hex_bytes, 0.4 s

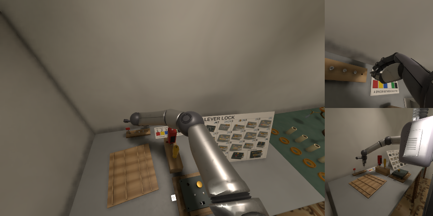R -109 600 466, 0 100 0, 36 0 93, 3, tips 13 32 104, 20 47 105, 5 46 104, -8 35 51. Base. Camera 1512, 0 68 73, 100 0 0

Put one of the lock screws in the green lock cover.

63655A43E810809C2EFF1800800800800800800800800800800800800800800800
